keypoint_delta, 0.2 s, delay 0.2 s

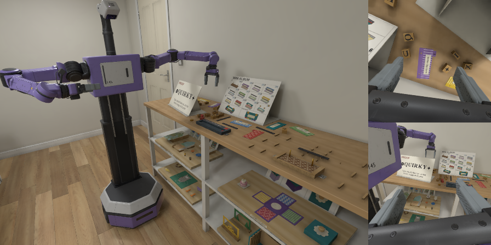R -467 178 1030, 71 7 70, 69 -23 -68, 94. L 208 304 1681, -10 100 -3, -74 -5 67, 94. Base. Camera 505, -2 35 94, 100 5 0

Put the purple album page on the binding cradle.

R500500500499500500499499500 L524518549518507502526495511 B500500500
